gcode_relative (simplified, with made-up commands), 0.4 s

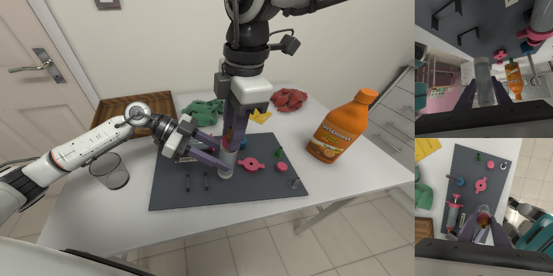R 419 28 1093, 1 1 -100, -89 -45 -1, 39. L 419 30 1011, 0 -91 -42, 100 0 0, 45. Base. Head 14 45. Camera 149 19 1361, 68 17 -71, 24 -97 0

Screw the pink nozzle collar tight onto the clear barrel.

T1 G91 G1 X0.8 Y0.0 Z-0.6 A-0.1 B0.2 C-43.9 S0.1
T2 G91 G1 X0.0 Y0.0 Z0.0 A0.0 B0.0 C0.0 S34.7
